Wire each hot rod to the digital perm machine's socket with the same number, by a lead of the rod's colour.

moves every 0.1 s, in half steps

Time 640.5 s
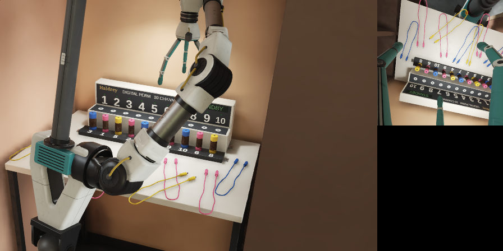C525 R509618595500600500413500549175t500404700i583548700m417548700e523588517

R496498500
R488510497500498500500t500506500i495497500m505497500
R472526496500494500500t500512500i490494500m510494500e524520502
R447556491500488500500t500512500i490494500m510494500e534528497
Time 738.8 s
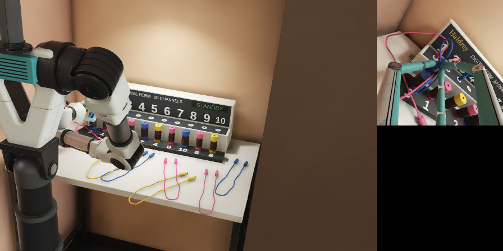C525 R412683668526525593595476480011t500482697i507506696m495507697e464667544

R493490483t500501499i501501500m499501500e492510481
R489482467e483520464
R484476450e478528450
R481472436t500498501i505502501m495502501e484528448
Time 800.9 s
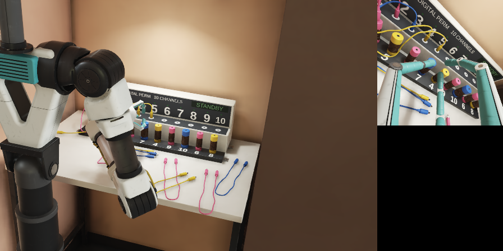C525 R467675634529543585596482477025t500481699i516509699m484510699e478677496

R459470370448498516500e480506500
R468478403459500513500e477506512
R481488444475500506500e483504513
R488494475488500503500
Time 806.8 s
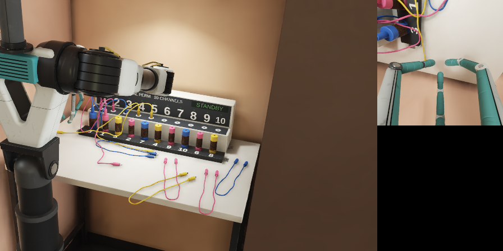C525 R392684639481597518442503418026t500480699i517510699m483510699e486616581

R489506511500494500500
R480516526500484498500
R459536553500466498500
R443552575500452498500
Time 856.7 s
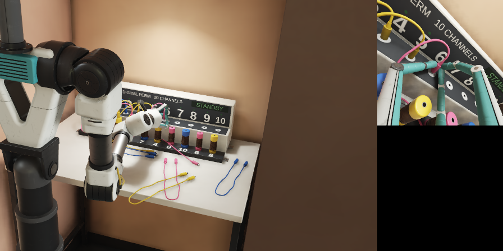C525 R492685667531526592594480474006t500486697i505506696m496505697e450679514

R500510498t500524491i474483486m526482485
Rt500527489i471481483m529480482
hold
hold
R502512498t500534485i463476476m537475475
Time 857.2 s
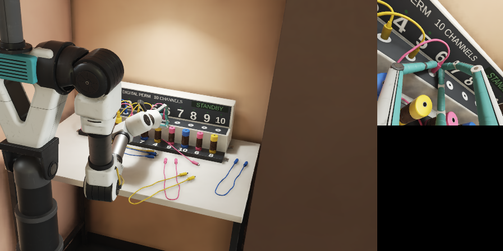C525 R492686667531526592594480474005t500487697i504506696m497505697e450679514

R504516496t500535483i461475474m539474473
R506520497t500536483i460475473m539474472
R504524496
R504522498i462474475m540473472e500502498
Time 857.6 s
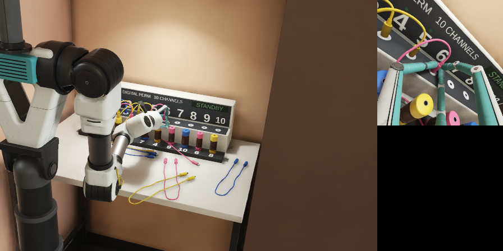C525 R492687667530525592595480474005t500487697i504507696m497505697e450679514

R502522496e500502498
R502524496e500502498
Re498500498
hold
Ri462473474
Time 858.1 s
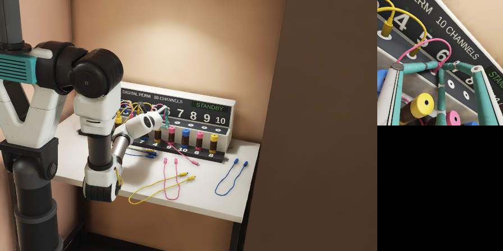C525 R492687667530525592594480474005t500488696i504507696m498506697e450679514

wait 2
R504508498t500532486i465475477m536475475
R504498498t500523491i473481485m527481483
R504496498t500508497i491493496m510493495
Rt500500499i500501500m500501500
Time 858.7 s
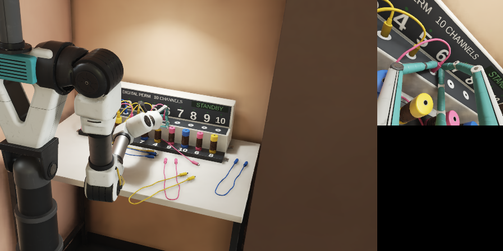C525 R492687667530526592595480474005t500487697i504506696m497505697e451679514

Rt500500499i501501500m500501500
Rt500500499i501502500m500502500
Ri501501500m499501500
R498498496t500501500
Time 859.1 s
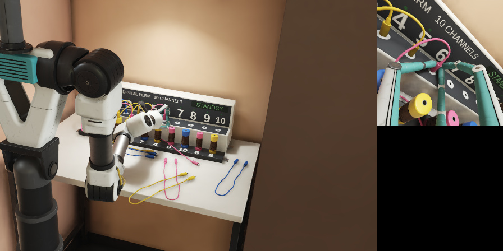C525 R493687667531526592594480474011t500483696i507508697m496507698e451679514

R497494490m499501499
R494490481t500501500i501501499m498501499
R487480465i501501500e505506468
R480470448e502506452
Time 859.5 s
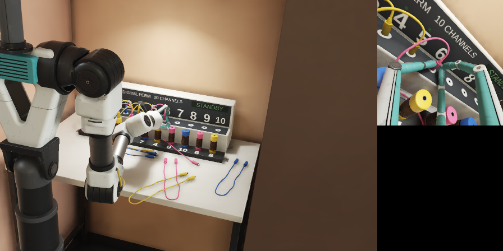C525 R492686665531527591594479474013t500484697i508509696m494508697e451680511

R471464421t500498501i505501501m494502501e498508426
R464462403500500498500t500497502i506501502m491503502e494506409
R462472400491498493500t500498502i507501502m491502502
R467482413477496484500
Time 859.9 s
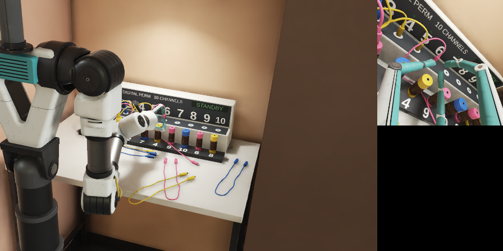C525 R487681650531527591594478475023t500481698i514510698m486510699e451681498

R474496433449490465500t500499501i503500501
R478506448422480449500
R480514456403468439500m499500500
R481522460395456441500
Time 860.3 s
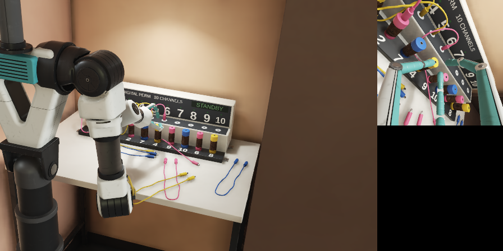C525 R484683640533551579587450496026t500480699i517510699m484510699e464680499

R483528460392448449500
R483530462391440457500e579458637
R485532465390432466500
R485532467396428475500
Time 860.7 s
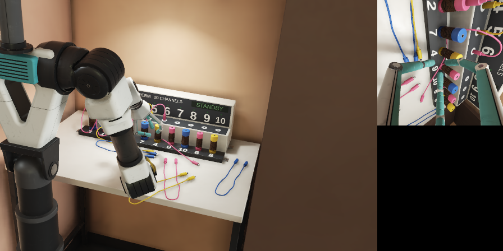C525 R481691632531582548562445556027t500480699i517510699m483510699e478674520

R488526471413436486500
R488520481432446496500e573434583
R491518485446456501500e610414570
R497518486450460502500e625400567
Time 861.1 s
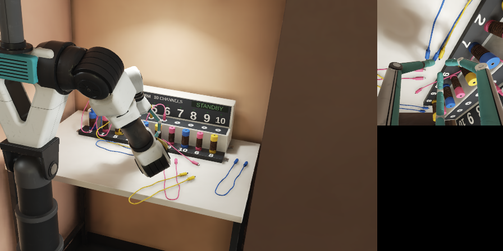C525 R478695627526595520535472589027t500480699i517510699m483510699e489664536

R500532482453464504500e600408555
R496544482457466506500e570424544
R493550483469476507500e546448526
R495544488483486507500e529470513
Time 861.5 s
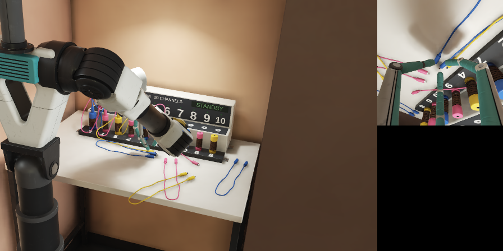C525 R478703622522597497513500599027t500480699i517510699m483510699e503650545

R497530494e518486500
hold
hold
R498500498500500500500
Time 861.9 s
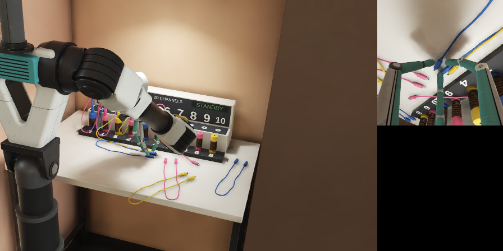C525 R478707622520598495511503599027t500480699i517510699m483510699e505649545

hold
hold
R500506498e508494499
R502516496e514490497
R504532496500498500500e518486498
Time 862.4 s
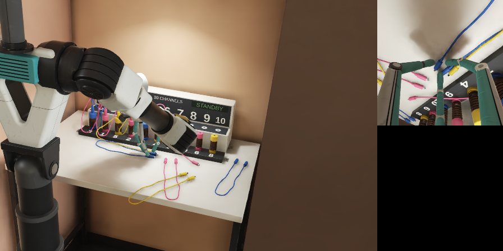C525 R478708621520598495511503599027t500480699i517510699m483510699e506648545

R502542498e512494495
R498540498e504500496
R498532498t500503500i499499501m501499500
R503528494t500505500i501500503m503498501
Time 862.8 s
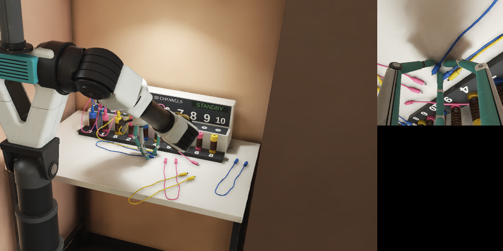C525 R478712622520598496510502599024t500480699i513508696m483510699e507647545

R503528494
Ri502500503m504498500
Ri501500503m505497500
Rm505497500
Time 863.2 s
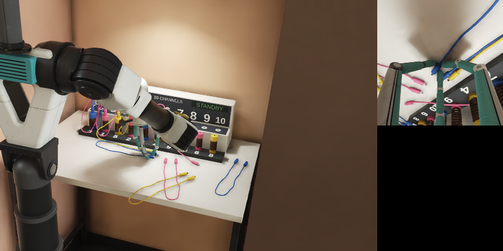C525 R478712622520598495510503599017t500482699i509507697m488507700e507647545

Ri501500503m505497500
Ri501499503m505497500
Ri501499503m506497500
Ri500499502m506497499
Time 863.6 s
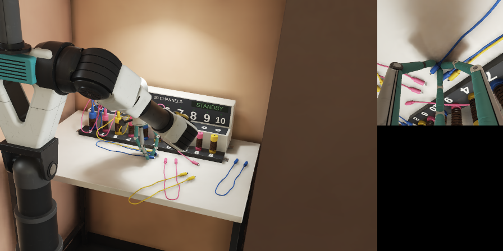C525 R478712622520598495510503599012t500481699i506504698m490505700e507647545

Rt500499500i504502502m507497499
Rm507497499
hold
Rt500498501i504503502
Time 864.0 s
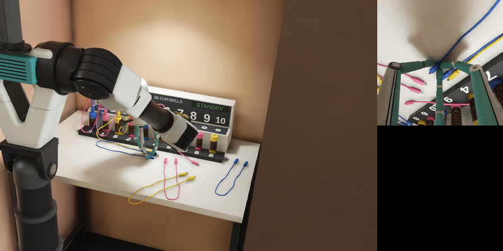C525 R478712622520598496510502599011t500480699i506502697m492503700e507647545

Rt500503499i497499500m508497497
Rt500515495i484492493m522489490
Rt500525491i472485485m534482481
Rt500528490i470483483m536480480
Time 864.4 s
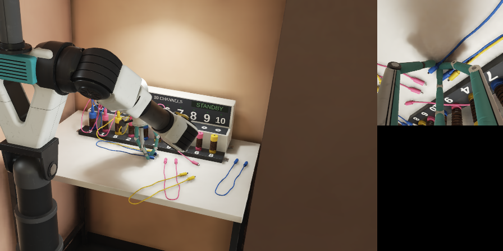C525 R478713622520598495510503599006t500482697i503502696m494502698e507647545

hold
hold
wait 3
R499514494
R499504494
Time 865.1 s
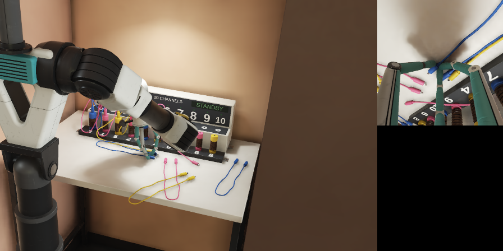C525 R478713622521598495510503599004t500483697i502501696m495502697e507647545

R498486496
R498466496e518480504
R498458496e523470508
R498458498t500518494i479487489m527485486e523468510
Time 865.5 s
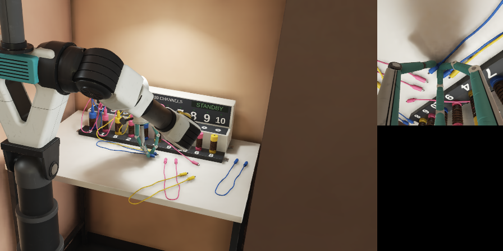C525 R479709621520598495510503599004t500484697i502502696m495503698e509645545

Rt500516495i481488490m525486487e513480507
R496486500
R496494498t500517495
hold
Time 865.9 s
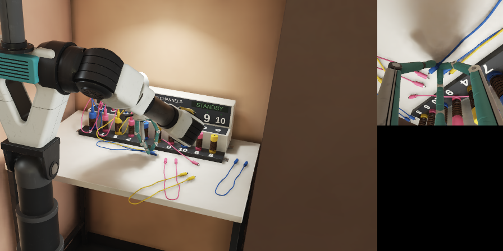C525 R478707621520598495510503599005t500483697i503502696m495503698e510642546

hold
hold
R497478494512512497500e523484492
R495454490527524494500e538480477
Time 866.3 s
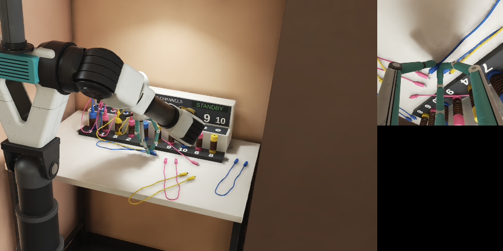C525 R478705621521598497513500599005t500483697i503502697m495503698e511642546

R494416481553544491500e548488450
R494390475575560492500
R500378482592572500500t500519494i479487489m526485486
R510384497600574509500t500522492i475485486m530483483
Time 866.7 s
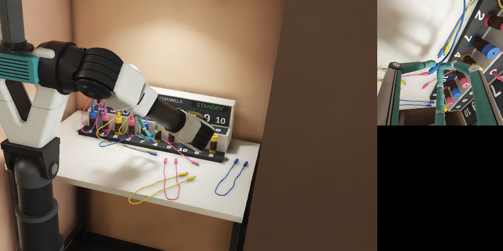C525 R479687620528591530544460580004t500483697i503502697m495503698e518642536

R528406522605572519500t500524491i472484484m533481481
R544430548606566527500t500526490i471483483m535480479
R564454572609560536500
R578472591611552544500
